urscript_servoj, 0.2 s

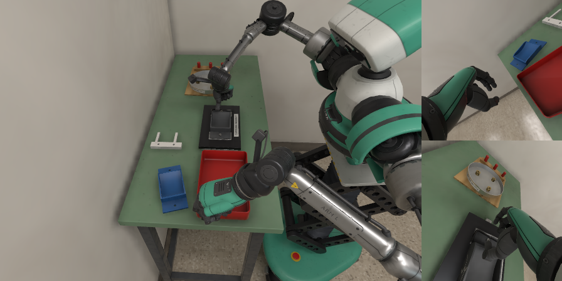R joints 122 37 -121 103 90 -103 155, 482 -227 59, 0 1 -100, -10 -100 -1, 31, tips 16 15 108, 16 78 109, 6 44 75, -10 41 66, -22 39 60. L joints 50 89 -24 125 77 -74 37, 464 332 169, 0 1 -100, -100 1 0, 21, tips 15 -29 124, 24 -65 125, 6 -64 125, -10 -40 66, -22 -39 60. Torso joints 212. Base. Camera 448 622 695, 6 -70 -71, -100 -7 -2
servoj([2.1340, 0.6427, -2.1137, 1.8033, 1.5642, -1.7996, 2.7105]) # right
rq_move(173) # right
set_thumb([0.016, 0.015, 0.108]) # right
set_index([0.016, 0.078, 0.109]) # right
set_middle([0.006, 0.044, 0.075]) # right
set_ring([-0.010, 0.041, 0.066]) # right
set_little([-0.022, 0.039, 0.060]) # right
servoj([0.8720, 1.5599, -0.4249, 2.1855, 1.3475, -1.2839, 0.6398]) # left
rq_move(199) # left
set_thumb([0.015, -0.029, 0.124]) # left
set_index([0.024, -0.065, 0.125]) # left
set_middle([0.006, -0.064, 0.125]) # left
set_ring([-0.010, -0.040, 0.066]) # left
set_little([-0.022, -0.039, 0.060]) # left
set_torso([0.212])
set_base([0.000, 0.000, 0.0000])

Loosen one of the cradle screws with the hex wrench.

servoj([2.1349, 0.6443, -2.1138, 1.8061, 1.5625, -1.7981, 2.7116]) # right
rq_move(212) # right
set_thumb([0.017, 0.026, 0.106]) # right
set_index([0.017, 0.067, 0.108]) # right
set_middle([0.006, 0.043, 0.075]) # right
set_ring([-0.010, 0.041, 0.065]) # right
set_little([-0.021, 0.039, 0.059]) # right
rq_move(200) # left
set_index([0.024, -0.064, 0.125]) # left
set_middle([0.006, -0.065, 0.125]) # left
set_base([0.000, 0.000, 0.0002])
